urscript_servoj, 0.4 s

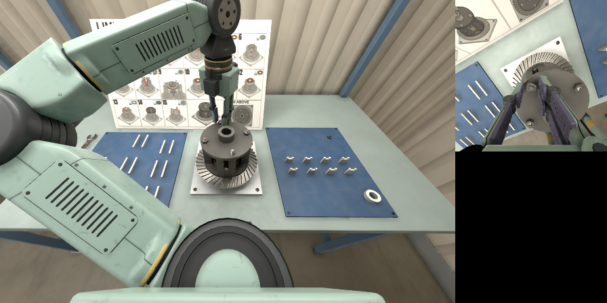R joints -67 116 66 111 56 101 -25, 613 21 164, 0 0 -100, -47 -88 0, 27. Torso joints 589. Base. Head 0 50. Camera 233 0 458, 64 0 -77, 0 -100 0
servoj([-1.1769, 2.0214, 1.1433, 1.9371, 0.9861, 1.7662, -0.4294])
rq_move(199)
set_torso([0.589])
set_base([0.000, 0.000, 0.0000])
set_head([0.0008, 0.8731])

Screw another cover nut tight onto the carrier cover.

servoj([-1.1777, 2.0191, 1.1433, 1.9382, 0.9870, 1.7641, -1.3666])
